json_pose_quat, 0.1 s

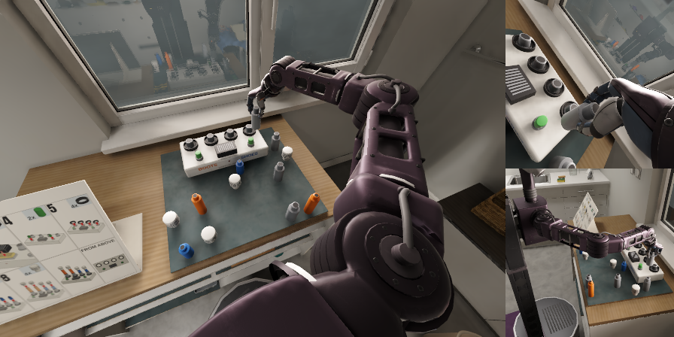R 583 -413 189, -1 1 -100, 100 6 -1, 28, tips 13 17 104, 20 57 106, 6 57 105, -8 36 47, -18 35 43. Base. Head -37 51. Camera 133 -58 593, 49 -37 -79, -60 -80 0
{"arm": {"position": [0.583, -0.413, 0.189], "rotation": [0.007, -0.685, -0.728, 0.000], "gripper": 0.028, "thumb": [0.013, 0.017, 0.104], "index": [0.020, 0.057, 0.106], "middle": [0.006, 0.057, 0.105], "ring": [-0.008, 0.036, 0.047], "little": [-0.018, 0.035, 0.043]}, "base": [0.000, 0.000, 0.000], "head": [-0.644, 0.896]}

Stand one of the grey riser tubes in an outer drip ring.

{"arm": {"position": [0.621, -0.410, 0.181], "rotation": [0.002, -0.686, -0.728, 0.000], "gripper": 0.013, "thumb": [0.016, 0.044, 0.095], "index": [0.018, 0.042, 0.101], "middle": [0.005, 0.045, 0.101], "little": [-0.018, 0.035, 0.042]}}
